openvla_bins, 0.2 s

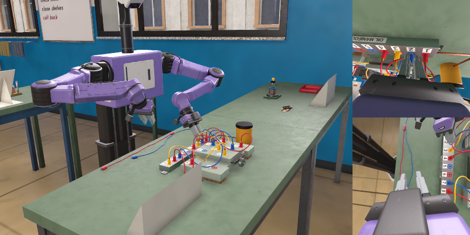R -122 14 1486, 24 60 76, 93 7 -35, 27. L 116 95 1591, 45 87 -21, 72 -22 66, 12. Base. Camera 605, -3 -96 -29

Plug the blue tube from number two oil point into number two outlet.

128 128 128 128 128 128 74 128 128 128 128 128 128 0 128 128 128
